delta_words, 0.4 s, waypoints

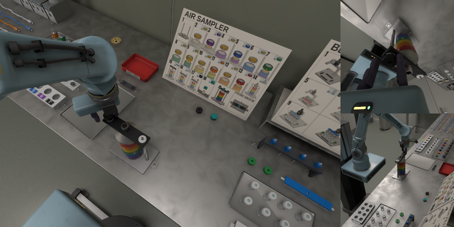R -146 453 273, 0 100 1, 92 0 39, 41. Base. Camera 664, 3 86 52, 100 -4 0

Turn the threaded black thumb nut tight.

R left 11 away 9 ccw 50 B500500500
